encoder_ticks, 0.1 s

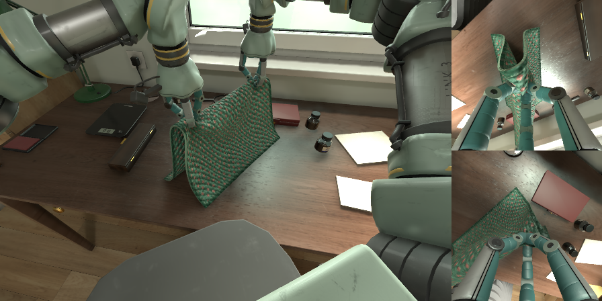R joints 125 37 -125 72 -98 100 -60, 597 -340 972, 12 -7 -99, -57 -82 -1, 1, tips 0 -8 146, 2 1 147, -12 9 146. L joints 105 0 -79 81 -124 120 96, 485 -97 970, 12 -8 -99, 58 82 0, 3, tips 0 6 146, 10 -8 146, -8 -6 147. Torso joints 214. Base. Head -23 46. Camera 100 -33 1251, 64 -27 -72, -39 -92 0
3476,2468,621,2864,932,3190,1367,1,0,-8,146,2,1,147,-12,9,146,3242,2049,1145,2965,636,3416,3140,3,0,6,146,10,-8,146,-8,-6,147,214,0,0,2048,1789,2570

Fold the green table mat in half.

3555,2517,616,2978,875,3198,1619,38,0,21,126,-32,-19,111,21,-11,117,3286,2066,1125,2879,662,3350,2878,35,0,-21,125,-22,13,117,27,15,113,214,0,0,2048,1789,2570
